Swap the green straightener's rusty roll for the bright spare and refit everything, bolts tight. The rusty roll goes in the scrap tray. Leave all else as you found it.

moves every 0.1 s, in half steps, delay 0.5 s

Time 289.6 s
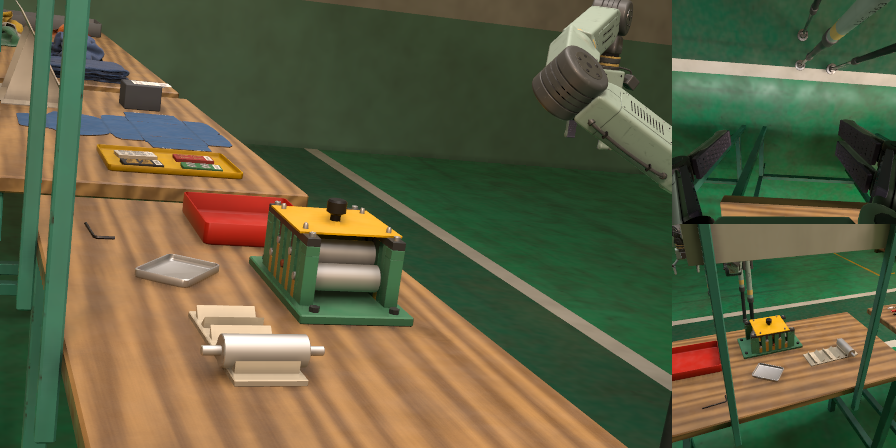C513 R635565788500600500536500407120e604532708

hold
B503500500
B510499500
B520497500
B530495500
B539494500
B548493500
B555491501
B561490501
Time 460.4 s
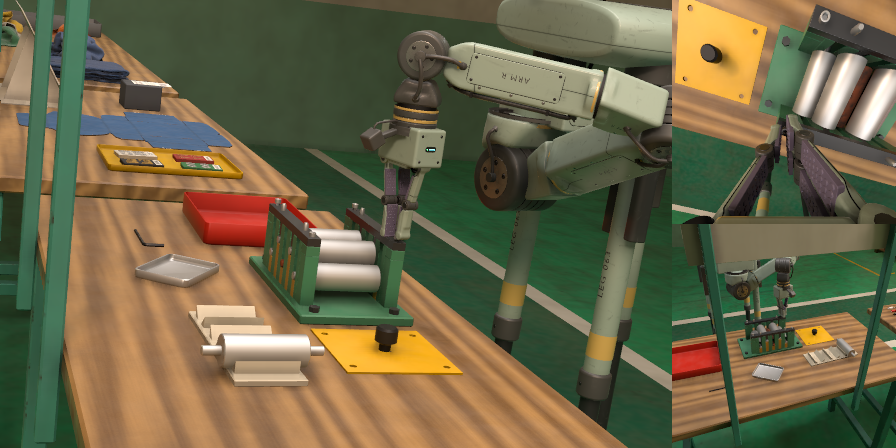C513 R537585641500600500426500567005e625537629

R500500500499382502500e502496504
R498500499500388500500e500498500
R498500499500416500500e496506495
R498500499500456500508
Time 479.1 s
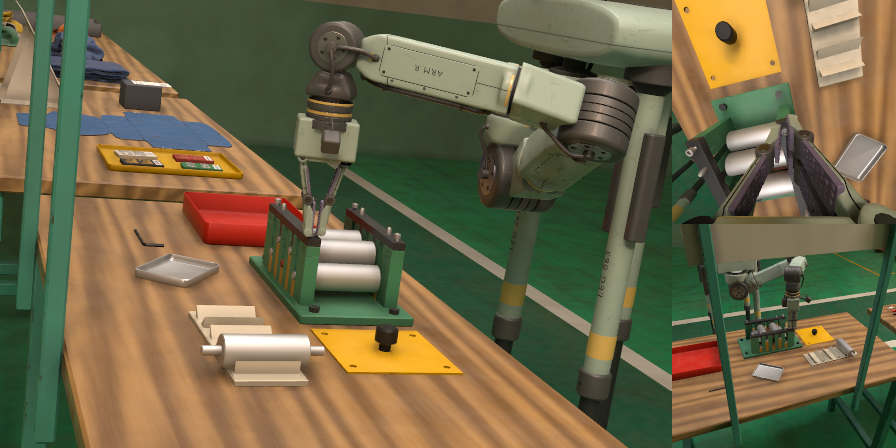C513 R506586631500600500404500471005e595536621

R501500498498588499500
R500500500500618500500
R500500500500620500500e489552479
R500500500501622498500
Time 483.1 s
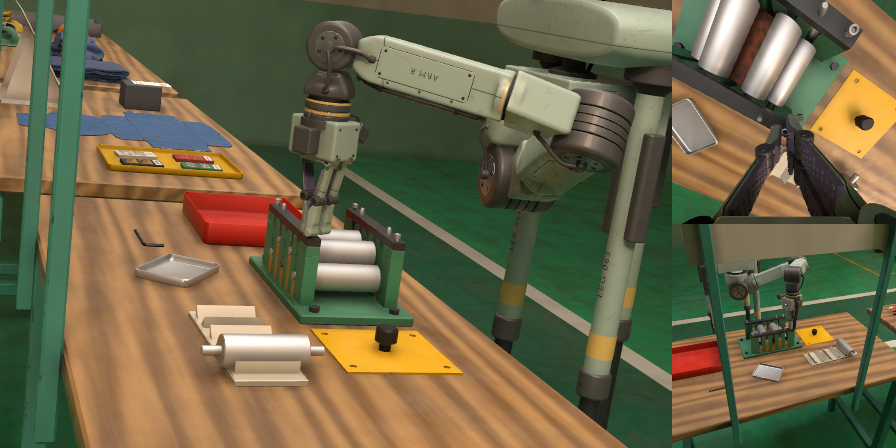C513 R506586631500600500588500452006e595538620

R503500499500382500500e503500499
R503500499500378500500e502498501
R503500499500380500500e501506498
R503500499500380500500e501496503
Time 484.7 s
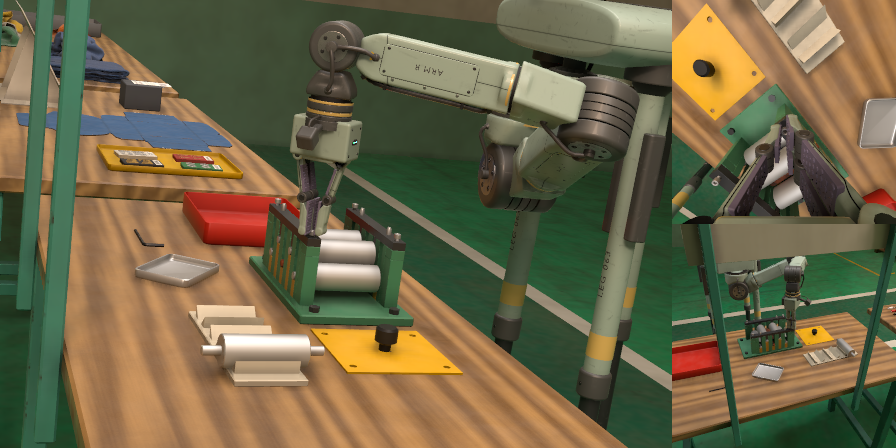C513 R506585631500600500401500514005e595537621

R500500500498458499508
R501500498498528499500
R501500498500588500500
R500500500500618500500e490552478
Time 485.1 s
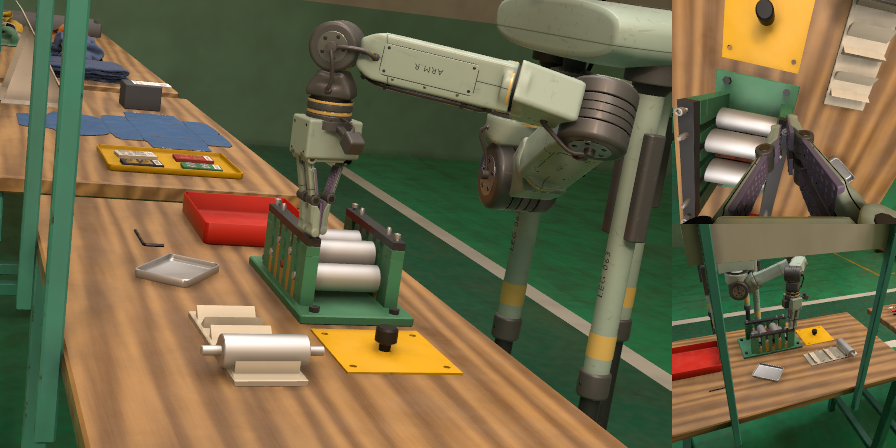C513 R506585632500600500425500434005e595536621

R498500499500622500500
R500502500500622500500
R500502500501624498500e496512495
R500500500498620499500e497498501
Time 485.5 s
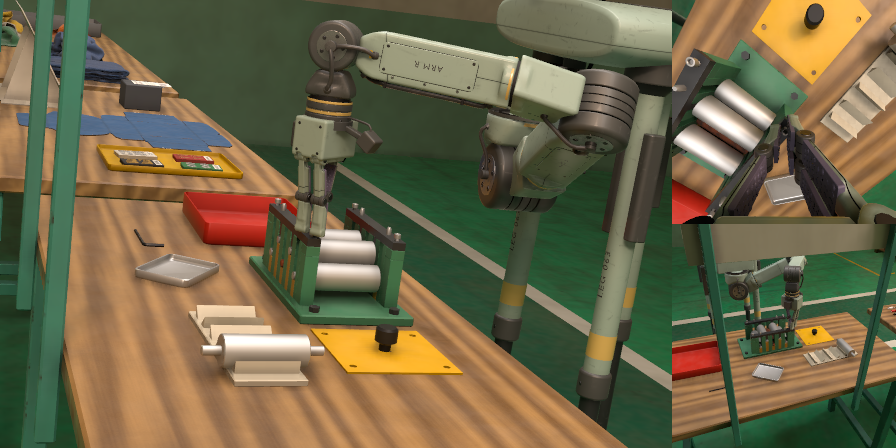C513 R506585631500600499432500427013e595537620

R499498497498622499500e501492503
R498500499500624500500e498504499
R498500499500624500500e502496501
R500500500500624500500e498504499
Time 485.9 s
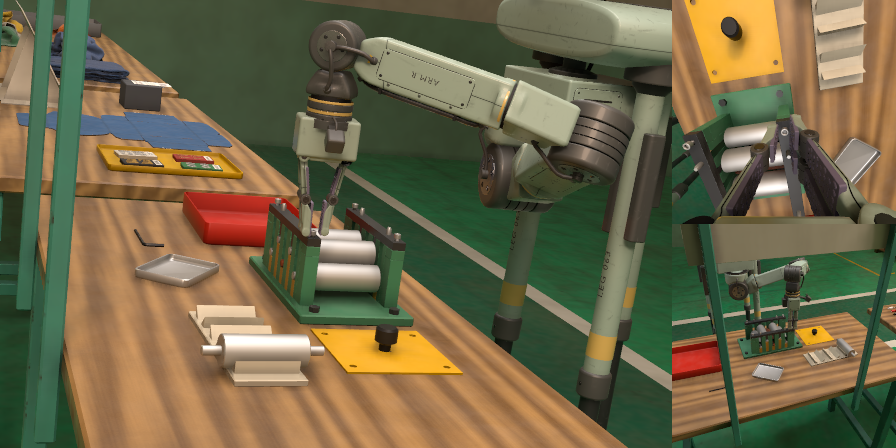C513 R506586631500600500400500507014e593545617

R500500500501624498500e502496501
R498500499501622498500
R498500499500624500500e500498500
R499500502500626500500e498504499
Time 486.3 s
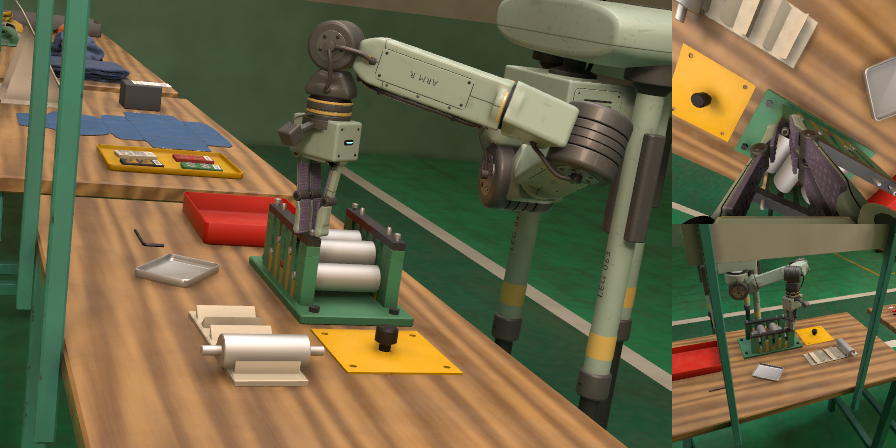C513 R506585631500600500442500582014e593545617

R501500503500622500500e501492503
R499500502500624500500e498504499
R500500500500624500500e501492503
R500500500500624500500e498504499
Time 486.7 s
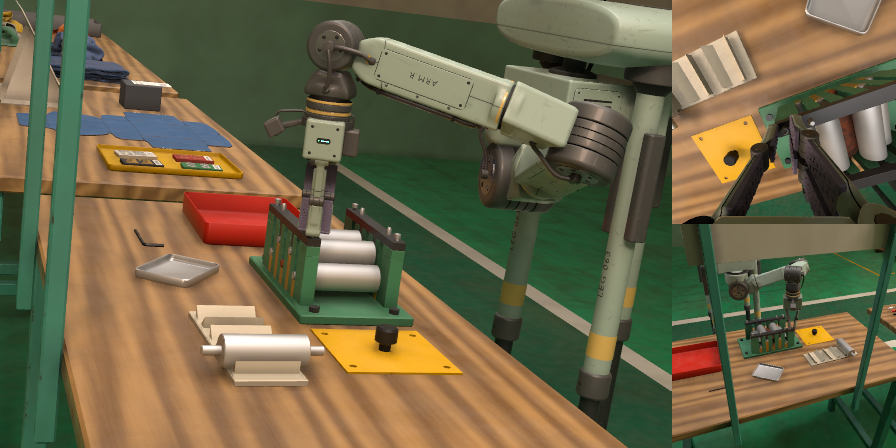C513 R506585631500600500528500596014e593545617

R500500500500622500500e501492503
R499500502500620500500
R502500501498622499500e499496502
R502502501500624500500e498504499
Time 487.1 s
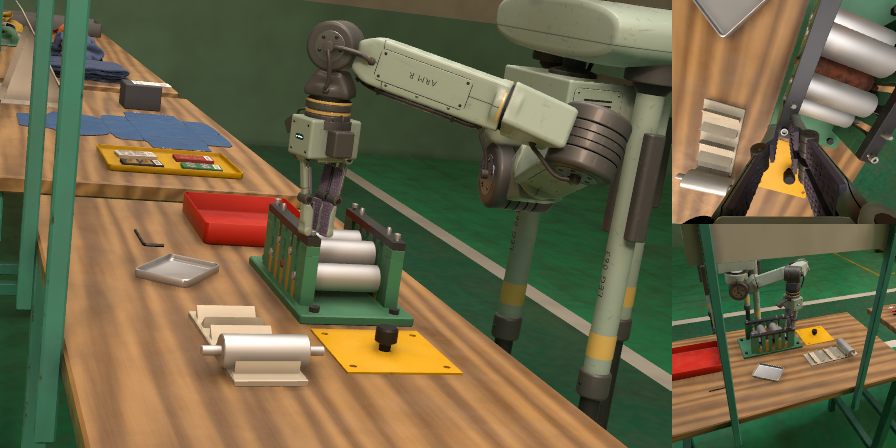C513 R506585631500600500592500538014e593545617

R502500501500624500500e497506498
R500500500500624500500e498504499
R500500500498614499500
R500500500500572500500
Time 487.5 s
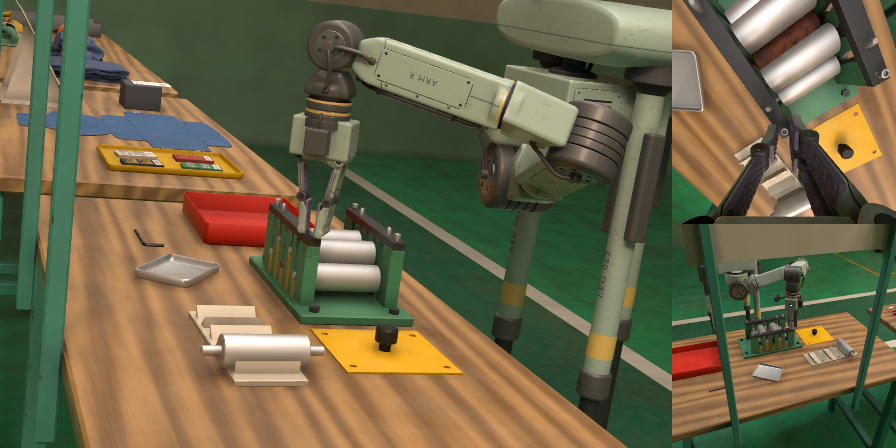C513 R506585631500600500588500453014e593545617

R500500500501530498500
hold
hold
R500500500499452502493
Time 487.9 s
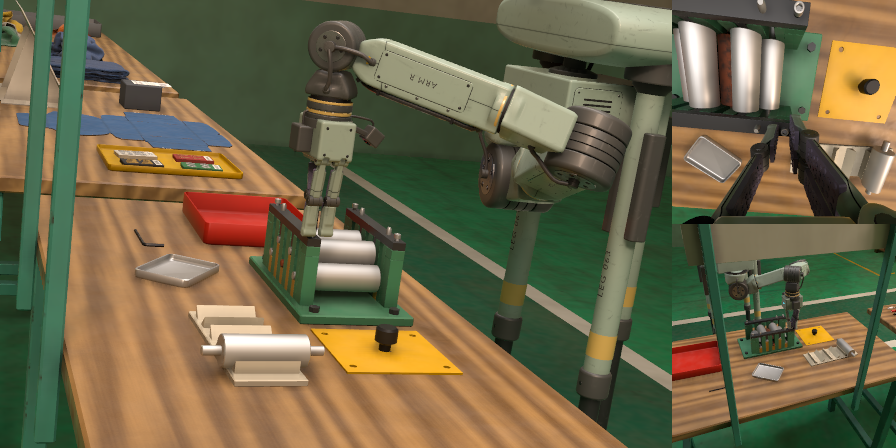C513 R506586631500600500519500402014e593547617

R500500500499402502500e512464512
R500500500500380500500
R498498499500378500500e510450518
R501500498500380500500
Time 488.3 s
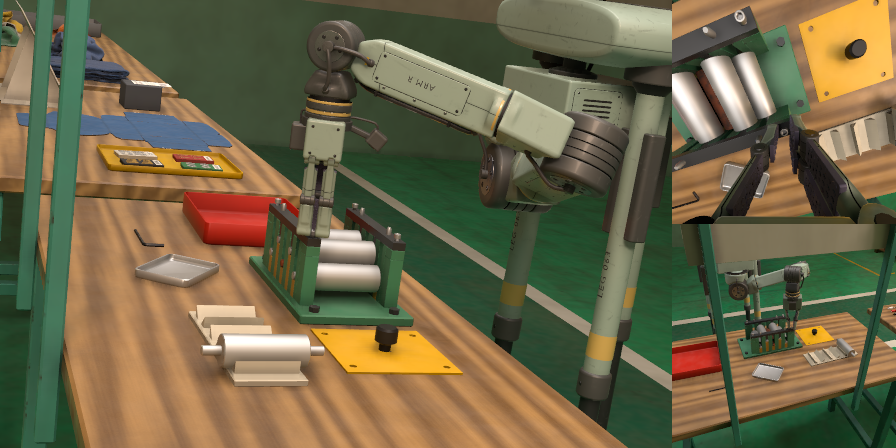C513 R506585631500600500497500400014e592548616

R501500498500380500500e507480509
R501500498500380500500e502492504
R501500498500382500500e501504498
R501500498500380500500e503496502
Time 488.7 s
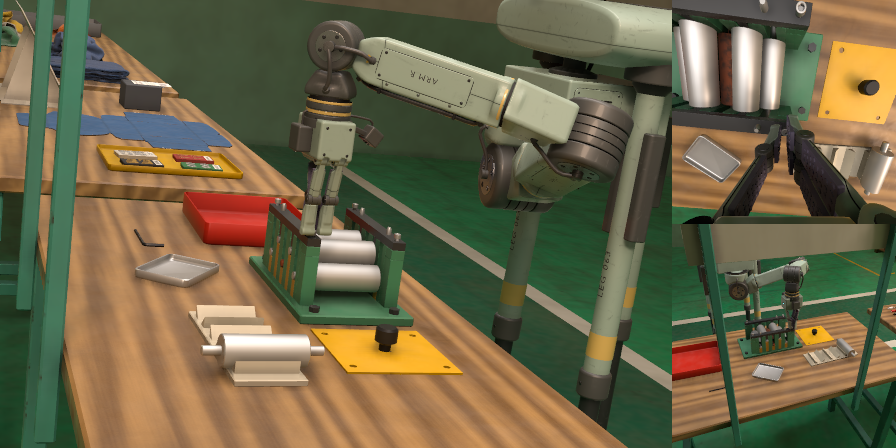C513 R506585632500600500559500419006e594540619

R501500498500380500500e502500501
R503500499500378500500e503502499
R503500499500380500500e503502499
R503500499500382500500e499506497
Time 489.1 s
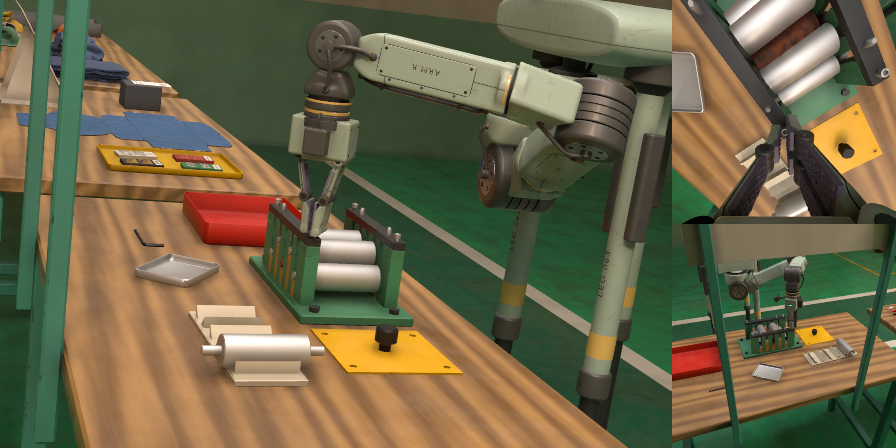C513 R506585631500600500600500494006e595537620

R503500499500380500500e502498501
R503500499500380500500e501502498
R502500501500378500500e502496501
R502500501500378500500e498504499
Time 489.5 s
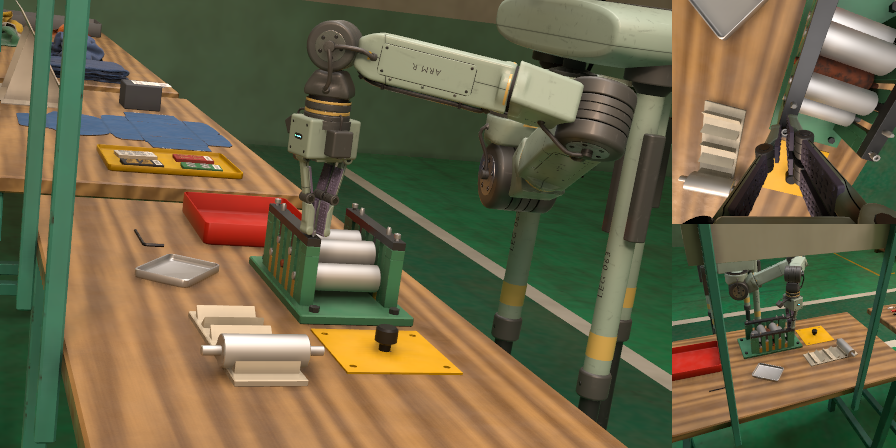C513 R506585631500600500569500573006e595536621

R502500501500378500500e502494504
R502500501500378500500e500502500
R502500501500382500500e500500500
R500500500500380500500e498502499
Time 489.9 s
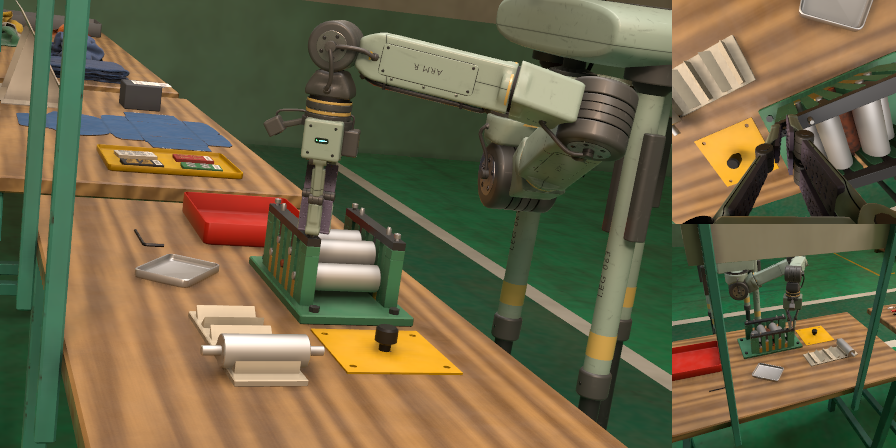C513 R506585631500600500489500599005e595537621

R500500500500378500500e497504498
R500500500500378500500e498502499
R500500500500378500500e500498500
R500500500500380500500e501494503
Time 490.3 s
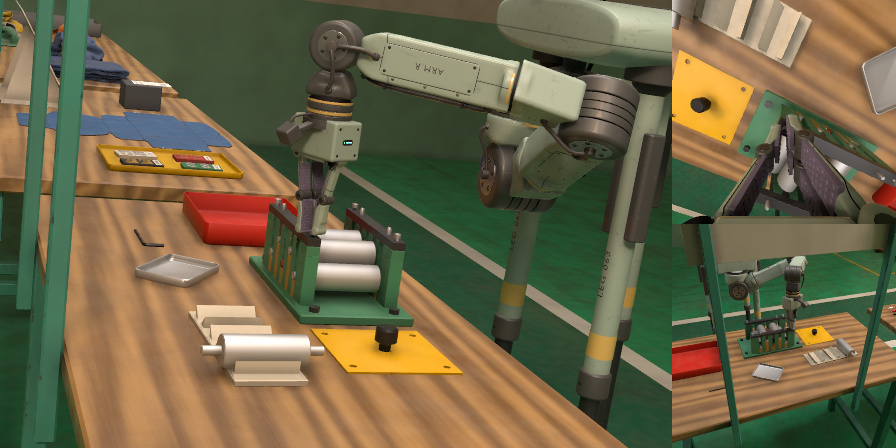C513 R506585631500600500417500555005e595537621

R500500500500384500500
R500500500500416500500e503476511
R500500500498460499508e498500499
R501500498498528499500
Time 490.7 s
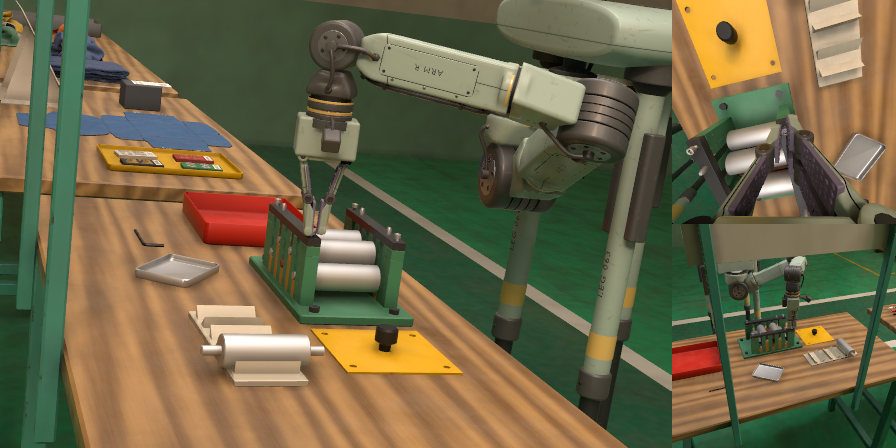C513 R506585631500600500404500471005e595537621

R501500498500588500500
R500500500501618498500
R500500500500622500500e488550481
R498500499500624500500e491536488
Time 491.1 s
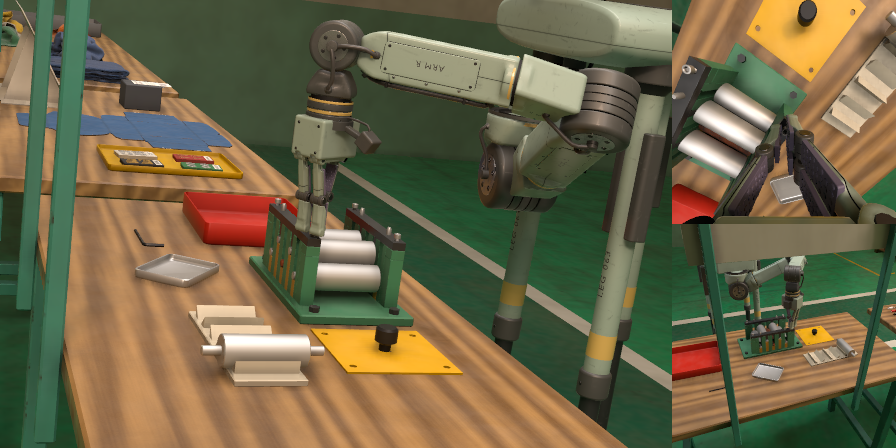C513 R506585632500600500446500416006e596534622

R500500500500624500500e496514495
R500500500498622499500e498502499
R500500500500622500500e500498500
R498500499501624498500e497498501
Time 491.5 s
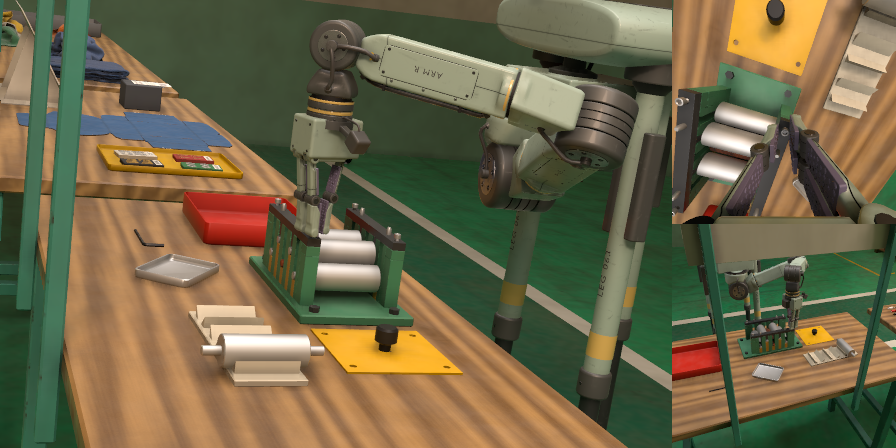C513 R506585631500600500408500462014e594543618

R499500497500622500500e499496502
R498502499500622500500e500500500
R500500500500622500500e500500500
R500500500500624500500e495510497
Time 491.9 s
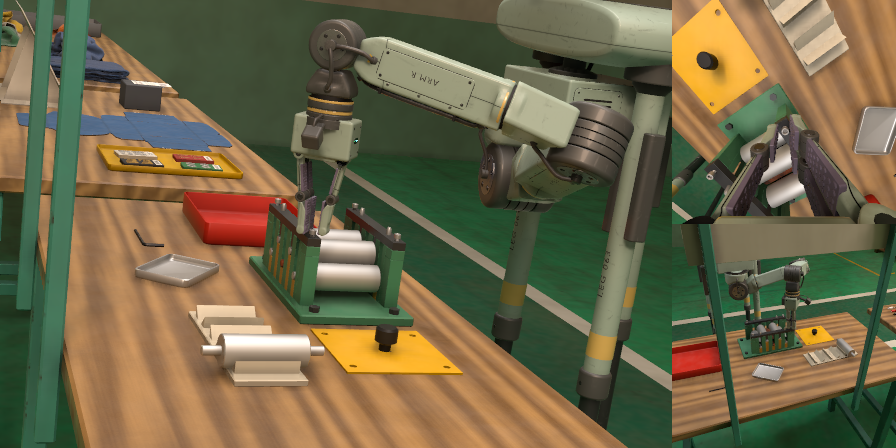C513 R506585631500600499413500549014e593545617

R500500500500622500500e500502500
R497500501500622500500e498502499
R499500502500624500500e499494502
R499500502500622500500e498502499
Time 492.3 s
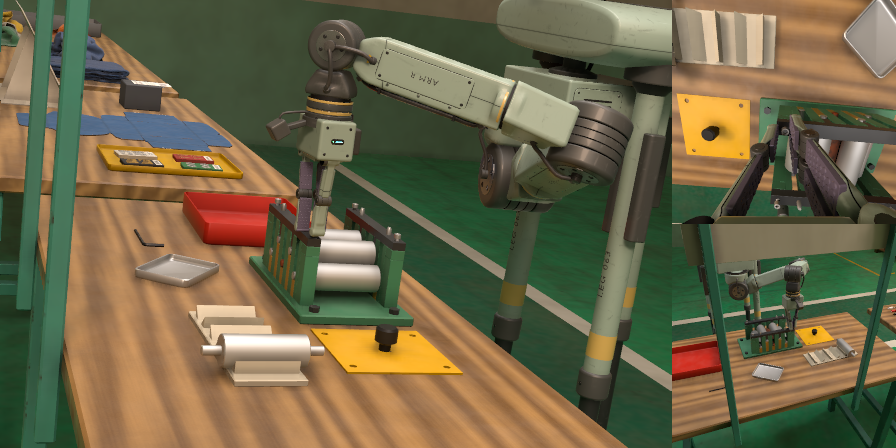C513 R506585631500600500483500599014e593545617

R500500500498624499500e499496502
R500500500500620500500e498504499
R500500500500622500500e503494502
R499500502500622500500e498502499
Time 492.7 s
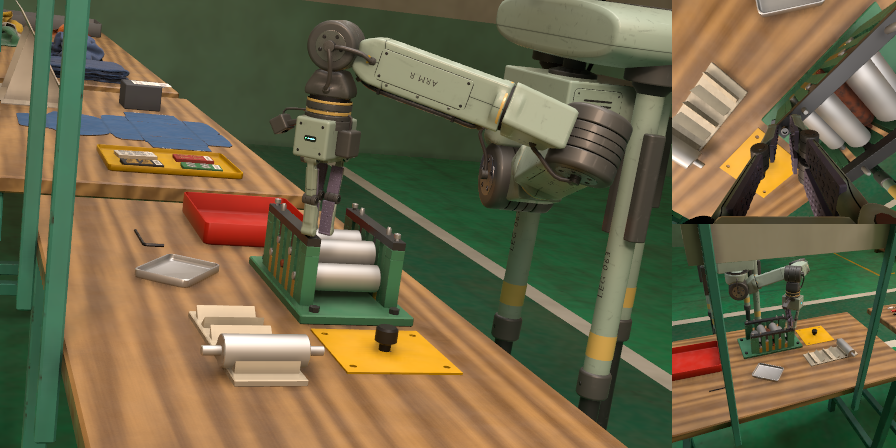C513 R506585631500600500566500575014e593545617

R501500503498622499500e499496502
R502500501501624498500e497508498
R502500501501624498500e502498501
R500500500500622500500e499506497
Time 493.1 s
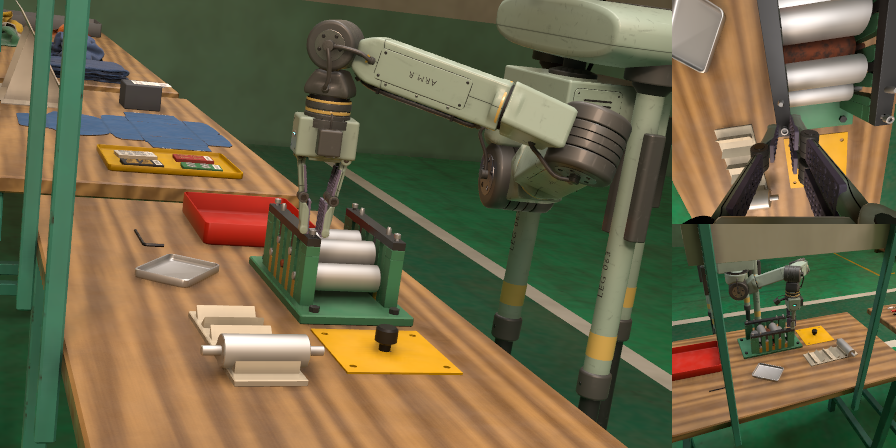C513 R506585631500600500600500496014e593545617

R500500500500616500500
R500500500500574500500
R500502500500530500500
hold
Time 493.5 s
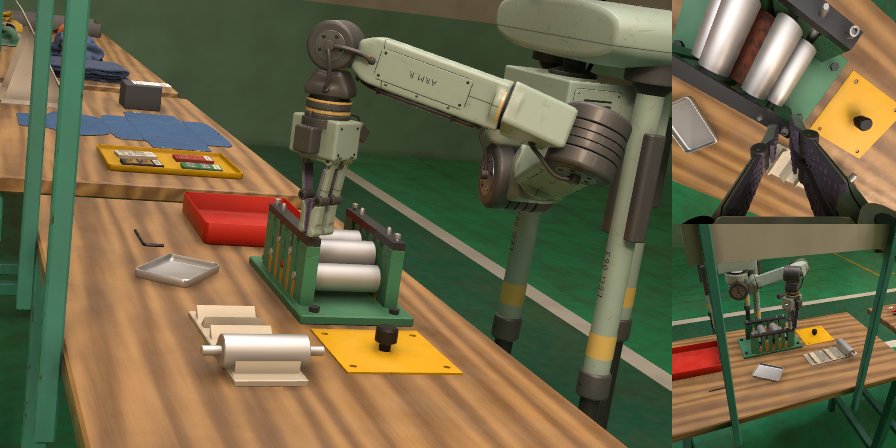C513 R506585631500600500559500420014e593545617

hold
R500500500500450500493
R500500500500402500500e509462512
R498498499500380500500
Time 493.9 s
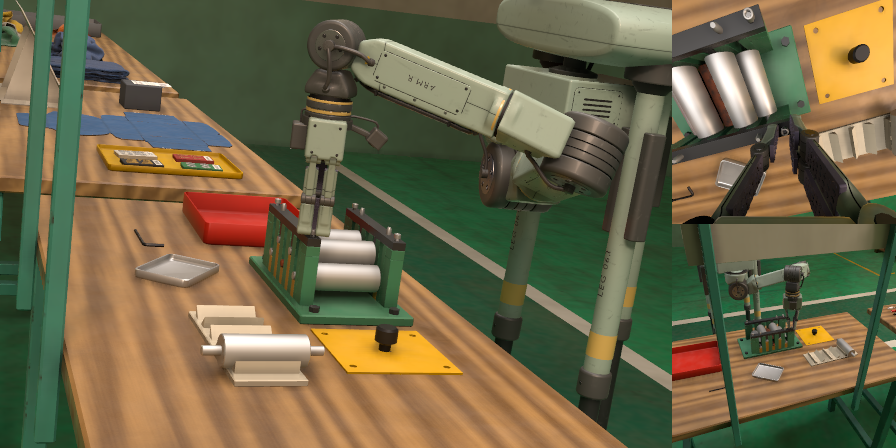C513 R506585631500600500498500400014e592549616

R498498499500380500500
R501500498500380500500
R501500498500382500500e509470512
R501500498500378500500e505482508
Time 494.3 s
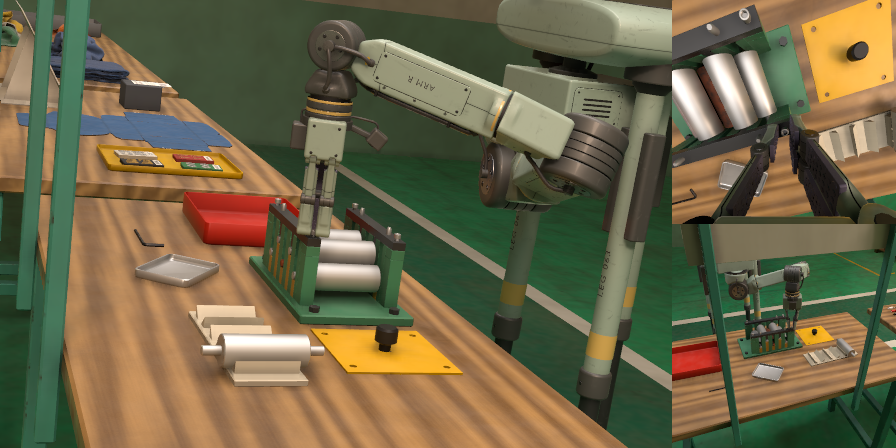C513 R506585632500600500520500402013e593545617

R501500498500378500500e500502500
R501500498500378500500e503496502
R501500498500382500500e501502498
R503500499500378500500e502498501
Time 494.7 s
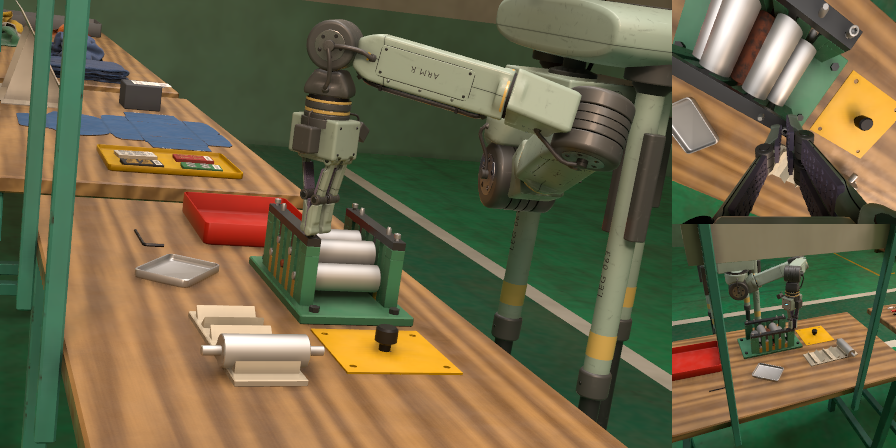C513 R506585631500600500588500452006e594537620

R503500499500380500500e501506498
R503500499500378500500e503496502
R503500499500382500500e500500500
R502500501500380500500e500500500
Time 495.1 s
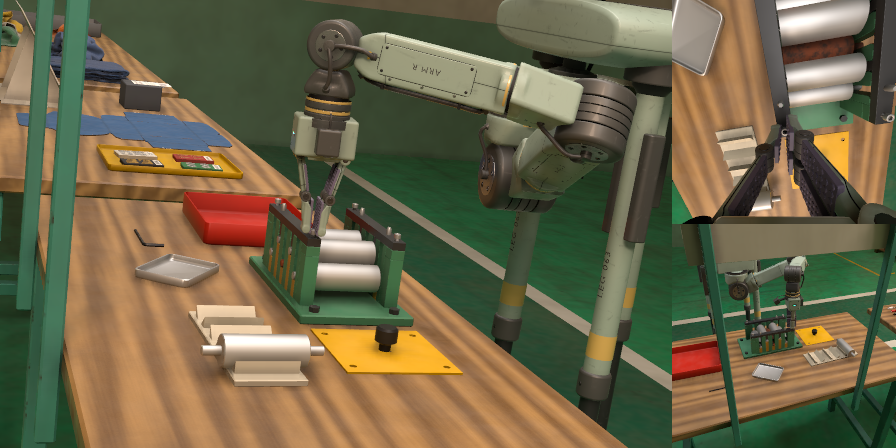C513 R506585631500600500593500537005e595537621

R502500501500378500500e500502500
R502500501500380500500e502498501
R502500501500380500500e502498501
R500500500500380500500e499504497
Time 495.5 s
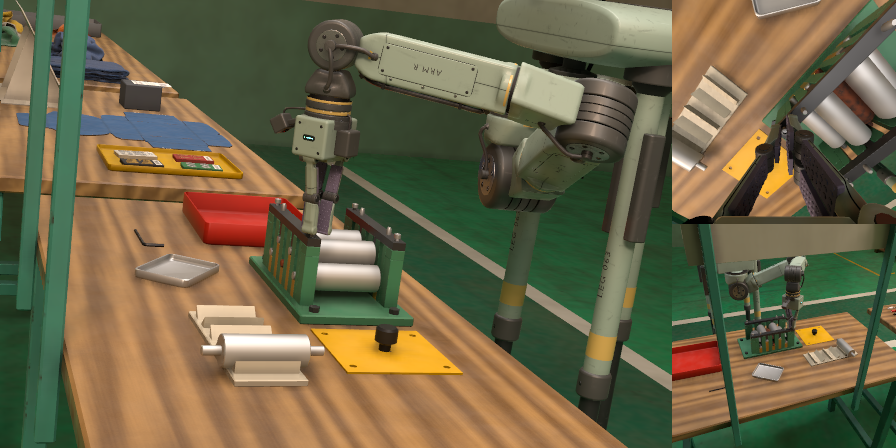C513 R506585631500600500532500595005e595536621

R500500500500382500500e500500500
R500500500500380500500e499506497
R502500501500378500500e501494503
R499500502500380500500e500500500
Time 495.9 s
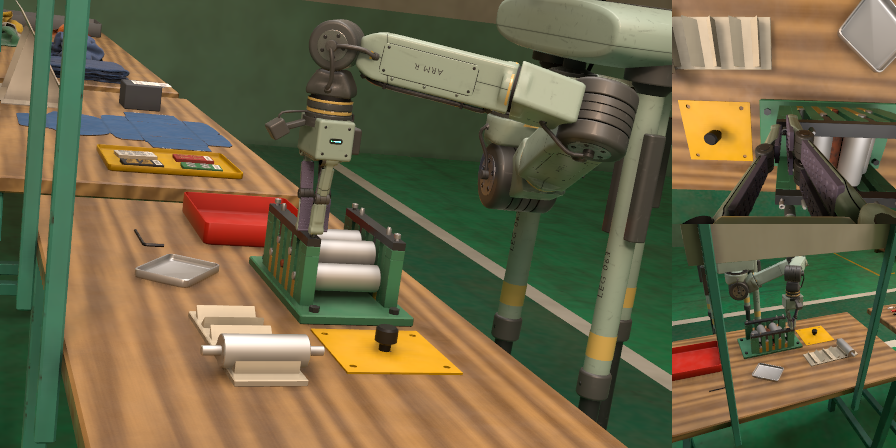C513 R506585631500600500447500585005e595536621

R499500502500380500500e500498500
R500500500500382500500e498502499
R500500500500386500500
R500500500500414500500e504482509
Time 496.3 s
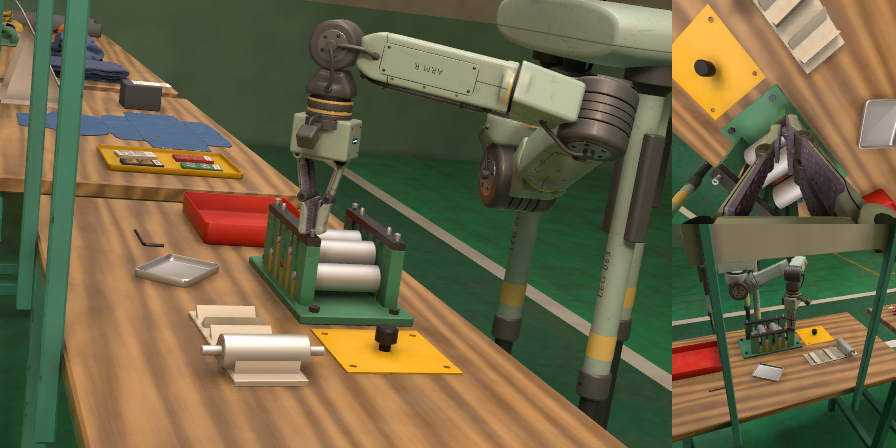C513 R506585631500600500401500514005e595536621

R500500500500450500508
R500500500500478500500
R500500500
hold
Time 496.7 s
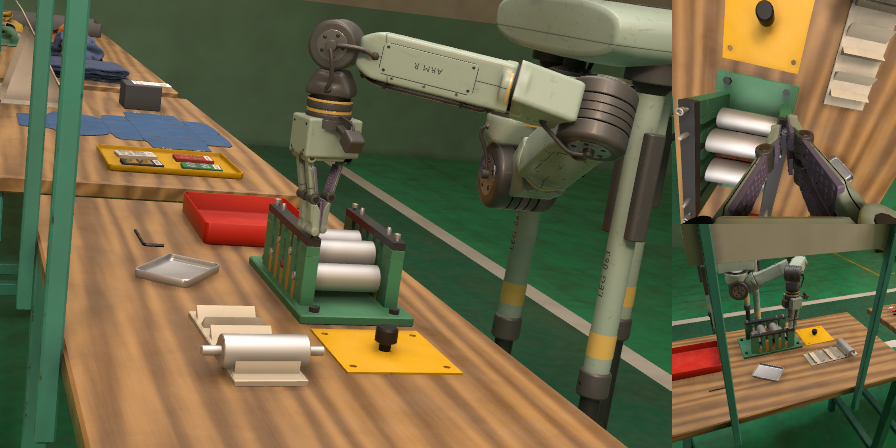C513 R506585631500600500425500434005e595535621

hold
hold
hold
hold
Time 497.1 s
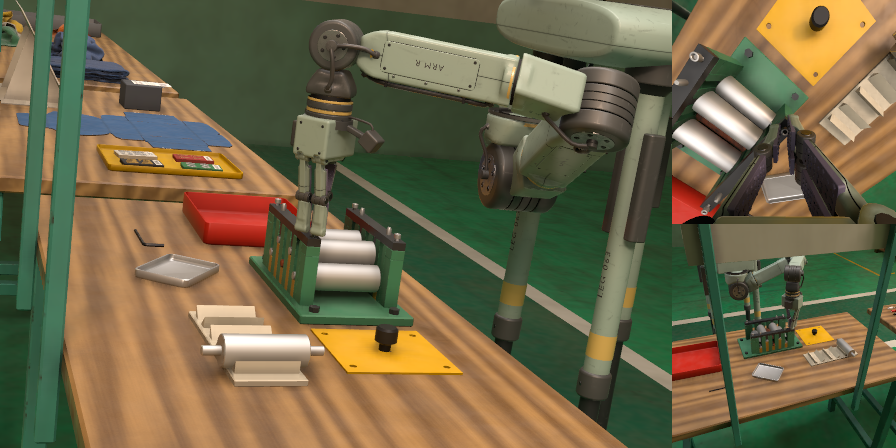C513 R506585631500600500451500413014e596533622

R500488500
R498476503500504500520
R494470518500516500500
R488474535500532500500
R482484554500552500500
R476494572500568500500
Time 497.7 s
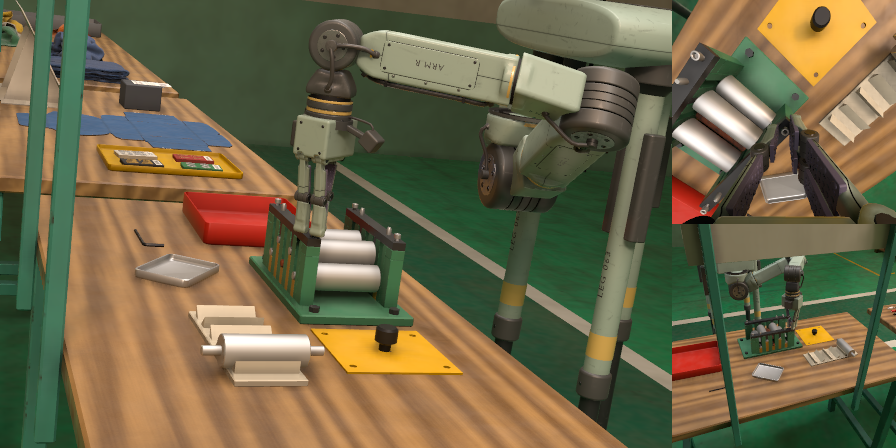C513 R506584631500600500450500413014e596533622

R476502576500572500500
R478506568500566500500e451520492
R485522549500548500500e464524490
R490540529500528500500e478526489
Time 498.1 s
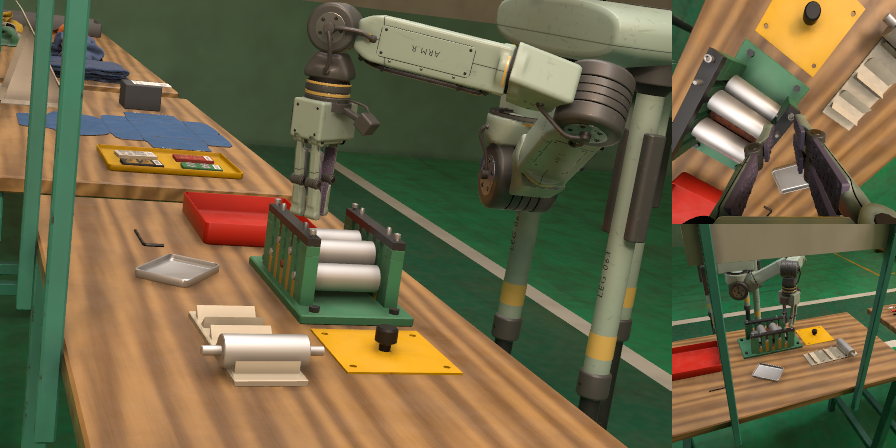C513 R504579638500600500432500427033e592532623

R496548514500512500500
R498540503
R500526500
R501508498502500501466
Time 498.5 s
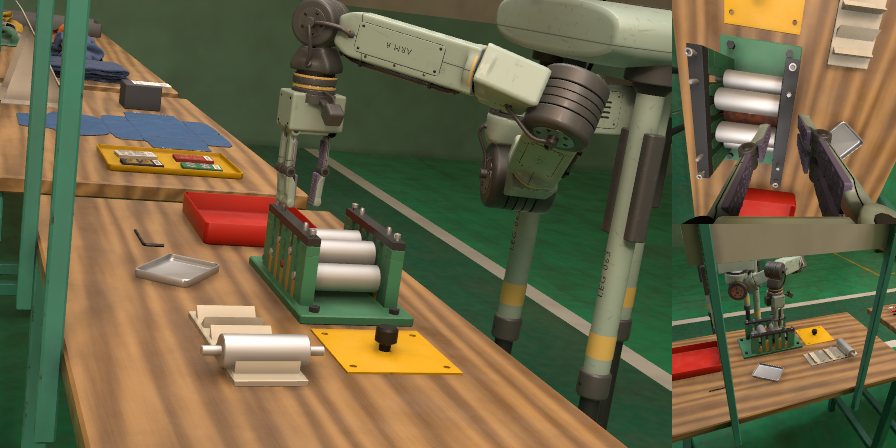C513 R499581652500600499407500464034e583535621

hold
R500500500
hold
hold
